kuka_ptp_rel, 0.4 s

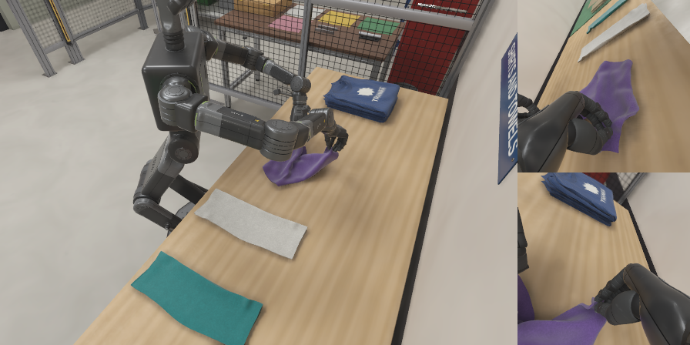R joints 86 28 -105 83 66 -39 36, 568 -64 905, 0 0 -100, 84 54 0, 0, tips 15 39 125, 22 51 126, 3 49 126, -13 47 122, -27 49 109. L joints 56 34 -70 88 93 -63 -58, 434 62 863, 2 -4 -100, 16 99 -3, 0, tips 19 -44 122, 23 -57 125, 5 -54 125, -13 -51 122, -28 -53 109. Torso joints 347. Base. Camera 232 -1028 1761, 3 69 -72, 100 -4 0

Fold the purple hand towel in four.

R: PTP_REL {A1 2.31, A2 0.84, A3 1.65, A4 3.04, A5 -3.73, A6 -6.33, A7 10.15}
L: PTP_REL {A1 1.86, A2 4.24, A3 0.75, A4 10.28, A5 -2.03, A6 -1.11, A7 11.26}
L: SET_middle({middle_x -0.4, middle_y 1.1, middle_z -0.8})
